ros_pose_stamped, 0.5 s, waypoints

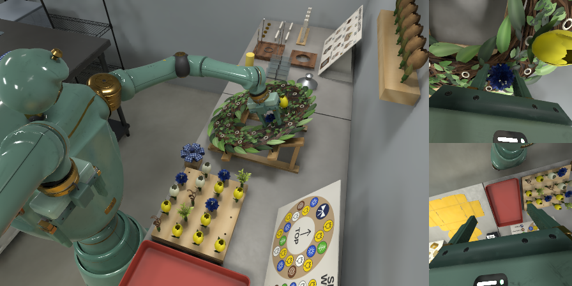R 306 -165 432, 0 0 -100, 0 100 0, 110. L 584 492 188, 45 1 -89, 89 1 45, 48. Base. Camera 662 -338 971, -24 62 -75, 94 35 -1
right_pose: {position: {x: 0.3063, y: -0.1648, z: 0.4322}, orientation: {x: 0.000, y: -1.000, z: 0.000, w: 0.000}}
right_gripper: {position: 0.1100}
left_pose: {position: {x: 0.5838, y: 0.4916, z: 0.1884}, orientation: {x: 0.684, y: 0.692, z: 0.166, w: 0.159}}
left_gripper: {position: 0.0483}
base: {forward: 0.0000, left: 0.0000, turn_left: 0.000}

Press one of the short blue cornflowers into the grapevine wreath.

right_pose: {position: {x: 0.3074, y: -0.1644, z: 0.4320}, orientation: {x: 0.000, y: -1.000, z: 0.000, w: 0.000}}
left_pose: {position: {x: 0.5843, y: 0.4917, z: 0.1865}, orientation: {x: 0.684, y: 0.693, z: 0.162, w: 0.158}}
left_gripper: {position: 0.0521}
base: {forward: 0.0001, left: 0.0000, turn_left: 0.000}
